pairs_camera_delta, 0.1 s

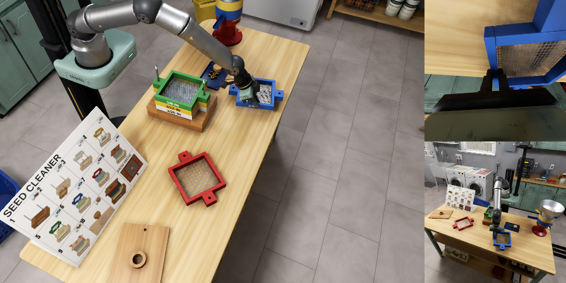R 189 -158 1338, 48 57 67, 15 -80 58, 12. Base. Camera 1052, 1 -57 -82

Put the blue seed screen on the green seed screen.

position x=-24 y=-26 z=-32 rotation rx=+0.5 ry=+0.6 rz=+0.8 grip=-12
